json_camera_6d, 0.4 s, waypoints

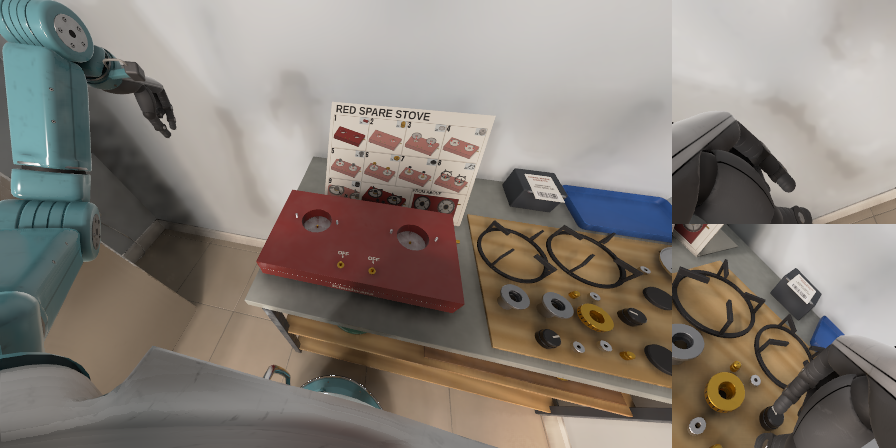R 589 184 349, 0 63 78, 22 -76 62, 12, tips 15 28 124, 15 66 125, 6 43 74. L -393 -226 526, 0 63 78, 8 78 -63, 9, tips 15 -30 124, 15 -63 126, 6 -44 74. Base. Head 13 51. Camera 1355, 0 -62 -78
{"right": {"position": [0.589, 0.184, 0.349], "rotation": [-0.976, -0.168, 0.136, 0.216, -0.757, 0.616], "gripper": 0.012, "thumb": [0.015, 0.028, 0.124], "index": [0.015, 0.066, 0.125], "middle": [0.006, 0.043, 0.074]}, "left": {"position": [-0.393, -0.226, 0.526], "rotation": [0.997, -0.060, 0.053, 0.080, 0.776, -0.626], "gripper": 0.009, "thumb": [0.015, -0.030, 0.124], "index": [0.015, -0.063, 0.126], "middle": [0.006, -0.044, 0.074]}, "base": [0.000, 0.000, 0.000], "head": [0.229, 0.897]}

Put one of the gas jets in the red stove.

{"right": {"position": [0.589, 0.234, 0.411], "rotation": [-0.977, -0.168, 0.134, 0.215, -0.763, 0.609], "gripper": 0.012, "thumb": [0.015, 0.027, 0.125], "index": [0.015, 0.066, 0.126], "middle": [0.006, 0.044, 0.075]}, "left": {"position": [-0.393, -0.176, 0.587], "rotation": [0.997, -0.061, 0.051, 0.079, 0.781, -0.619], "gripper": 0.009, "thumb": [0.015, -0.029, 0.125], "index": [0.015, -0.064, 0.126], "middle": [0.006, -0.044, 0.074]}, "base": [0.000, 0.000, 0.000], "head": [0.228, 0.897]}
